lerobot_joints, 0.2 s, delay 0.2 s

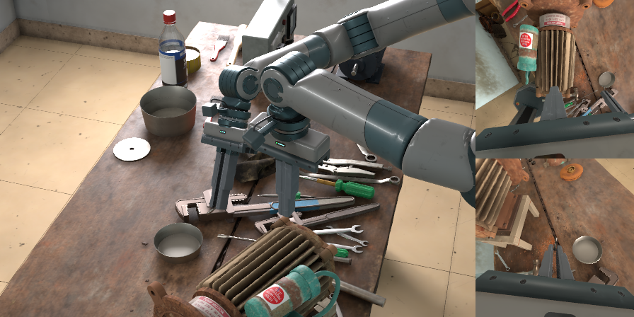R joints 21 50 -21 88 72 -63 -7, 648 -417 170, 42 40 -82, 31 -91 -28, 9. L joints 86 -6 -85 65 -96 93 -82, 645 -142 375, 0 0 -100, 48 -88 0, 0. Torso joints 928. Camera 1167 724 1284, -35 -70 -62, -89 46 -2
{"right_j1.pos": 20.6, "right_j2.pos": 49.6, "right_j3.pos": -20.6, "right_j4.pos": 87.8, "right_j5.pos": 72.2, "right_j6.pos": -63.4, "right_j7.pos": -6.8, "right_grip.pos": 7, "left_j1.pos": 86.5, "left_j2.pos": -5.6, "left_j3.pos": -85.1, "left_j4.pos": 64.5, "left_j5.pos": -95.8, "left_j6.pos": 93.2, "left_j7.pos": -81.8, "left_grip.pos": 0, "t1.pos": 928.1}

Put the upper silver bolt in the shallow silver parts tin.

{"right_j1.pos": 27.5, "right_j2.pos": 44.3, "right_j3.pos": -26.4, "right_j4.pos": 70.5, "right_j5.pos": 60.0, "right_j6.pos": -56.4, "right_j7.pos": -18.0, "right_grip.pos": 0, "left_j1.pos": 86.5, "left_j2.pos": -5.6, "left_j3.pos": -85.1, "left_j4.pos": 64.6, "left_j5.pos": -95.7, "left_j6.pos": 93.2, "left_j7.pos": -81.7, "left_grip.pos": 0, "t1.pos": 928.1}
